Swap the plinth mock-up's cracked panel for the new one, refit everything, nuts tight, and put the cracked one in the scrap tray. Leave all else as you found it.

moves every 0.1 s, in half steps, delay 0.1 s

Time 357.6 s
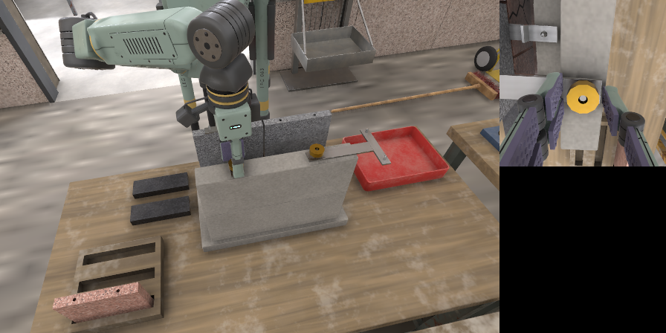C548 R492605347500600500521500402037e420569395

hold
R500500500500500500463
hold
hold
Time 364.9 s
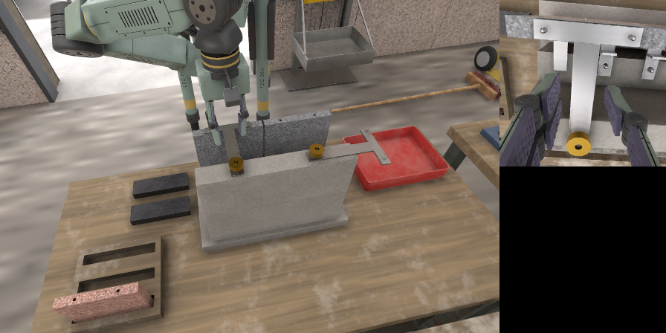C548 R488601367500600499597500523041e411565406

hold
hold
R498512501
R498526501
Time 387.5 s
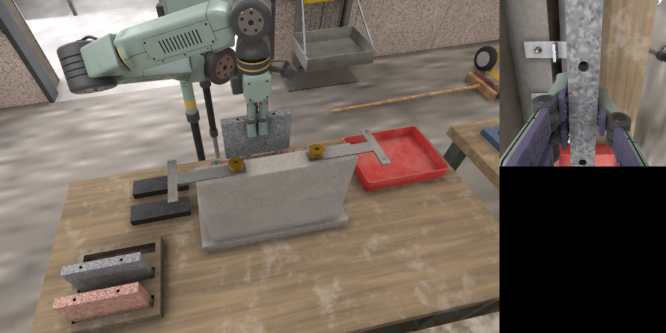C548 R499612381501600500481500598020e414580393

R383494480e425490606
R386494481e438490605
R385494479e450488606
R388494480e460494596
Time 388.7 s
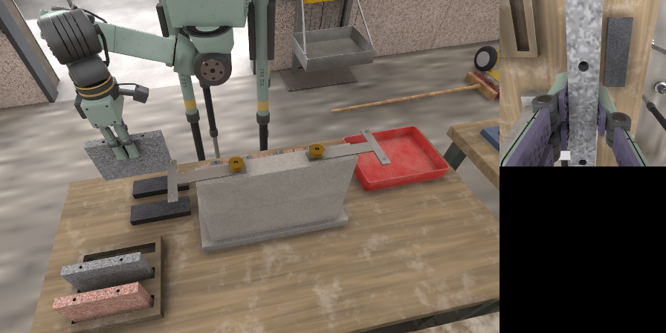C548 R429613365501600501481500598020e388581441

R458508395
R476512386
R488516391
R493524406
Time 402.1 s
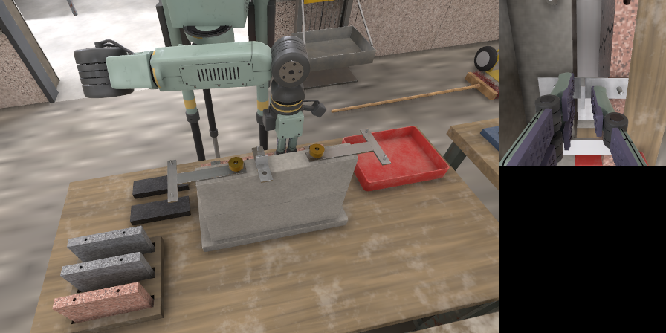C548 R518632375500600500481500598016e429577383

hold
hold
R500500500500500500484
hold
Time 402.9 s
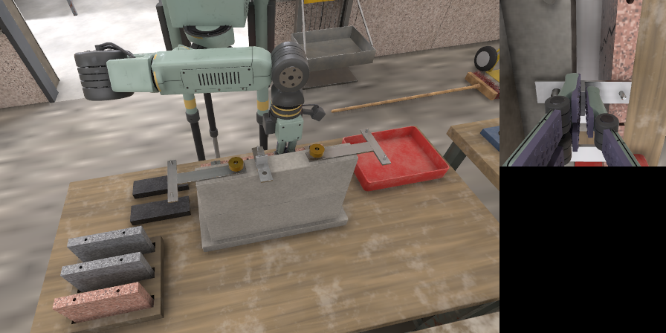C548 R518634375500600500481500598004e428578383

hold
hold
hold
hold
R500474500
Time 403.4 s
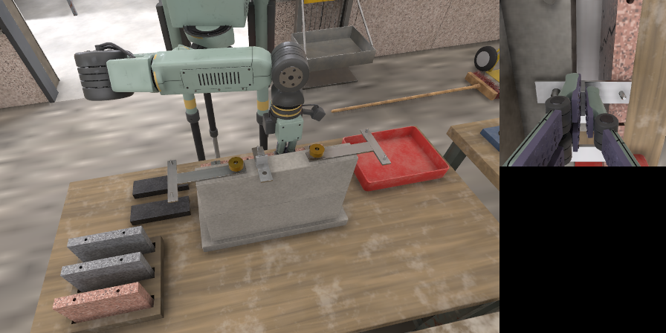C548 R518634375500600500481500598003e428578383

R499446498
R498418496
R497402495
R497396495
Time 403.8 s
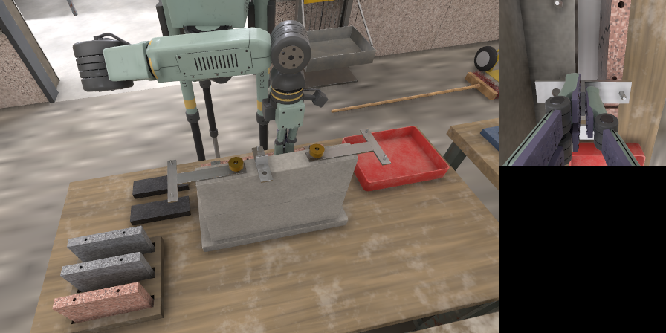C548 R518622374500600500482500598003e429574384

R499402494
R501424486
R501454472
R503480446
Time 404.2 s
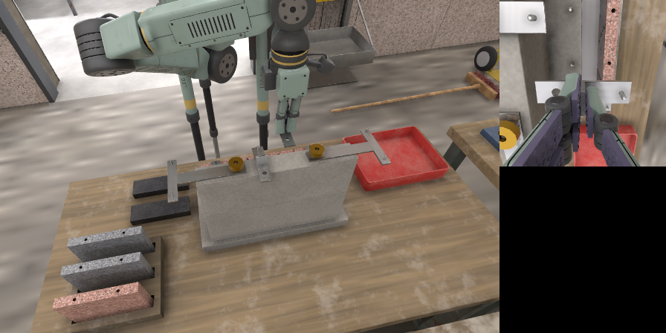C548 R518604372500600500481500598003e432567387

R505496425
R507504419
R507508428
R504514452
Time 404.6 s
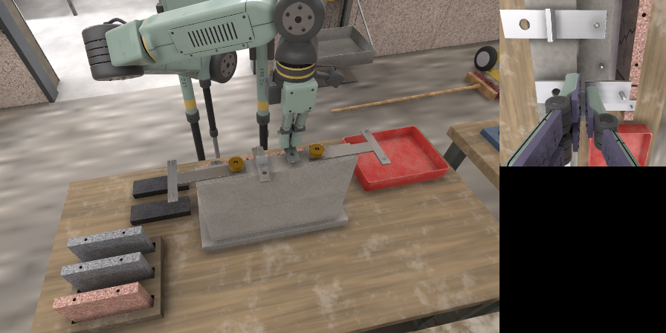C548 R519603358500600501481499598003e436568384

R503520476
R501516493
hold
hold
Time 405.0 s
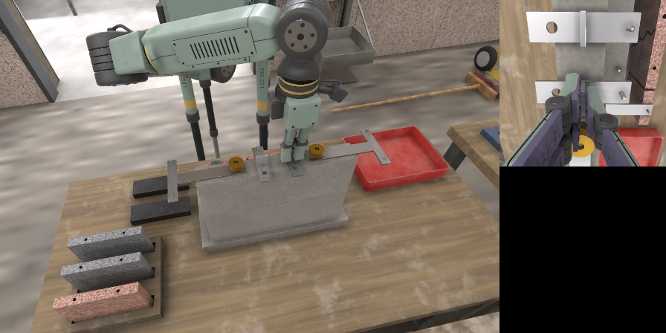C548 R520605353500600500481500598003e438570382

R499502498500500500510
hold
hold
hold
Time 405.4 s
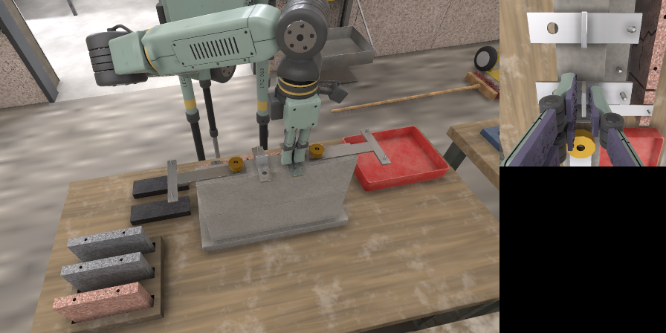C548 R520606353500600500481500598015e438570382

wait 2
R500488500
R501468502
R496460509
R492472523
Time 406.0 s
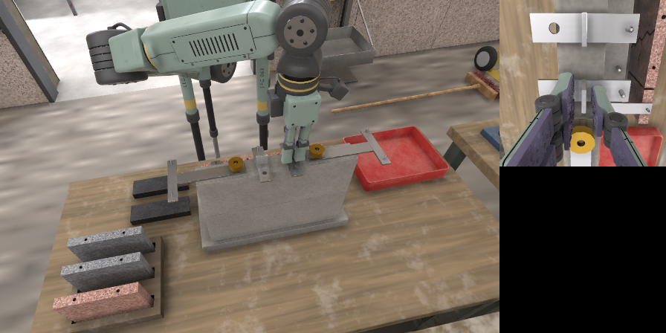C548 R519603353500600500481500598016e439569382

R480488544
R469496569
R462500586
R459502594
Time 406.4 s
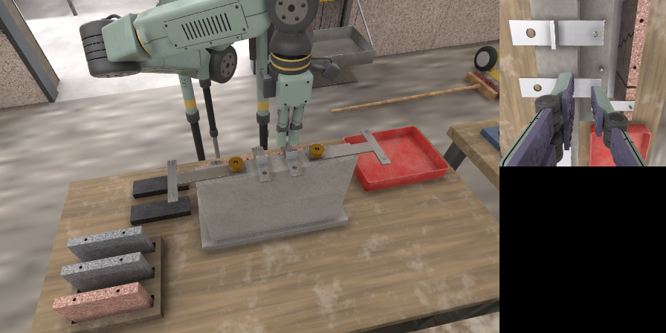C548 R516599362500600500481500598016e434567386

R464516585502500499526
R470536572
R479560550503500501500
R487584527
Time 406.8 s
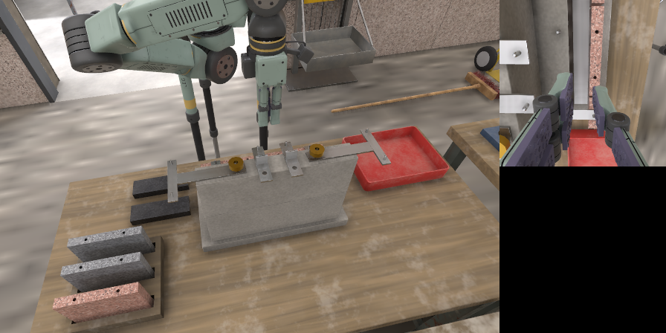C548 R508602379501600499481501598022e423568393

R496598509
R499604503
R500594500
R500574500
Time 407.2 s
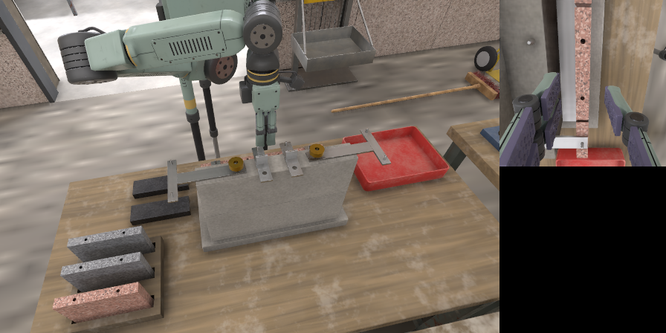C548 R506621382500600500481500598042e418576392

R500548500
R501522502
R500504500
hold
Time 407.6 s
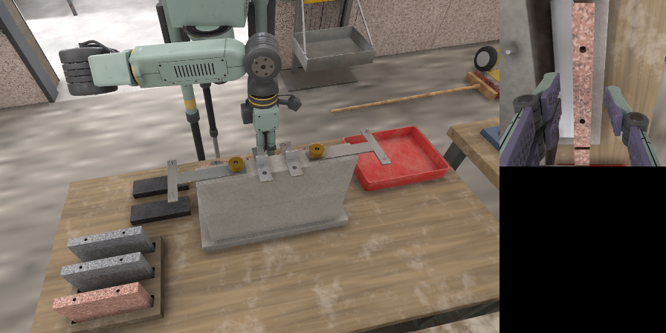C548 R506633383500600500481500598042e417580390

hold
R500520500
R500538500
R500546500
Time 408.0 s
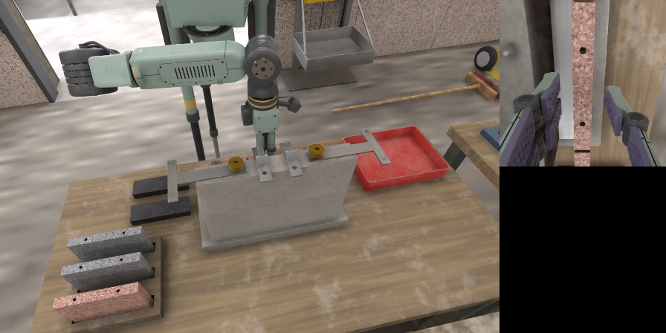C548 R506635383500600500481500598042e417581390

R500538500
R500524500
hold
hold
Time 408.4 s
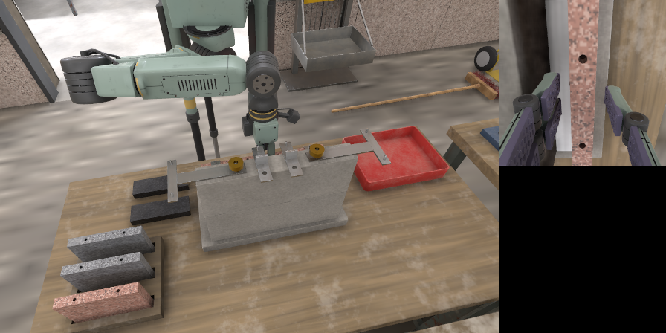C548 R506642382500600500481500598042e416584389

R500498500500500500460
R500500500500500500460
R500500500500500500460
R500500500500500500462
hold
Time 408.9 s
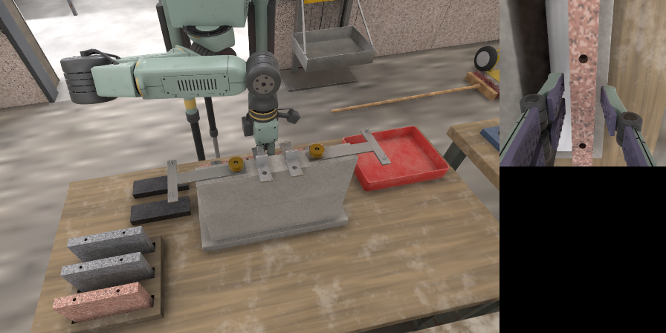C548 R506642382500600500481500598030e416584389

hold
hold
hold
hold
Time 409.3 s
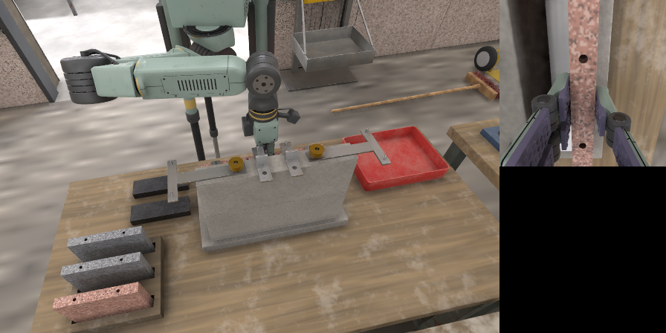C548 R506642382500600500481500598020e416584389

hold
R500470500
R500436500
R502402499
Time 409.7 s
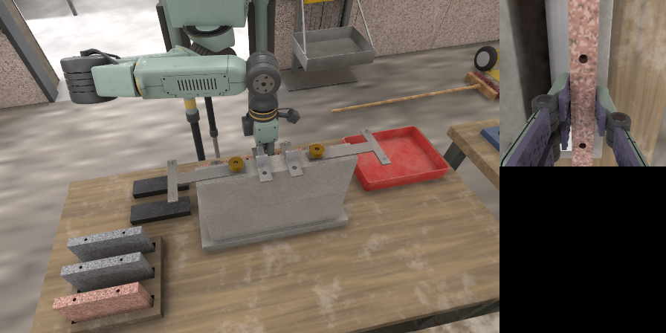C548 R506640382500600501481499598020e416583389

R500384500
R500382500
R503388501
R508418502
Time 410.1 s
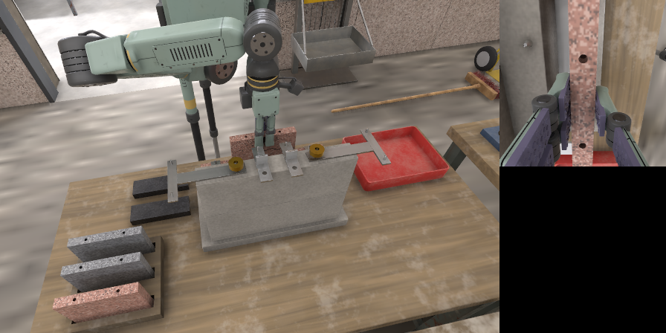C548 R506619382500600501481499598020e418575392

R518444504
R540474508e538482482
R569488511e562496456
R594496516e586496445
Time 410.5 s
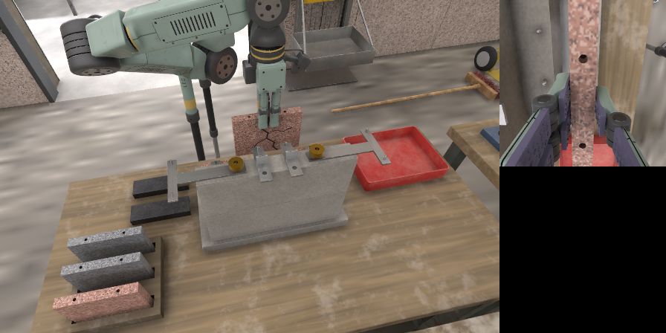C548 R510607383500600500481500598020e423569392

R608496520e605504438
R613496521e612496450
R611496521e612500459
R611496521e617506465
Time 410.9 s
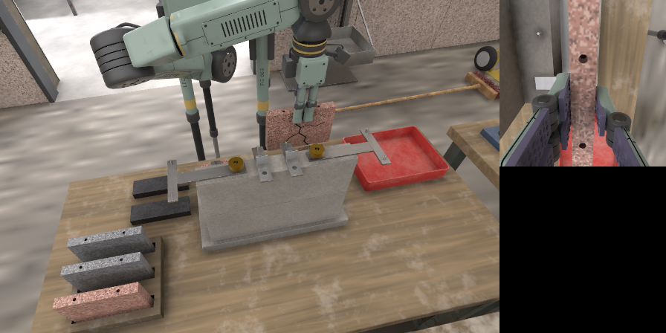C548 R531607387499600500481499598020e444569380

R611494521e612502477
R611494521e610494489
R611494521e617510490
R613496521e618516496
